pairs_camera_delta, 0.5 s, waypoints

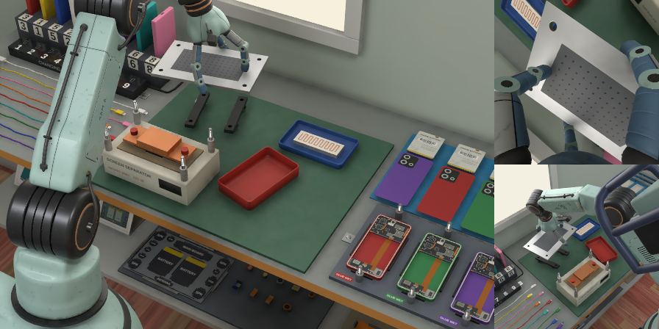R -50 -215 1837, 32 77 55, -89 5 45, 122, tips 0 -48 147, 76 24 145, -76 24 144. Base. Camera 1222, -2 -75 -66

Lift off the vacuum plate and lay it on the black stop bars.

position x=+9 y=+48 z=+61 rotation rx=+0.3 ry=-3.6 rz=-2.8 grip=-15 thumb thumb_x=+0 thumb_y=+0 thumb_z=+0 index index_x=-25 index_y=-5 index_z=+6 middle middle_x=+26 middle_y=-6 middle_z=+6 | base forward=+0 left=+0 turn_left=+0.0
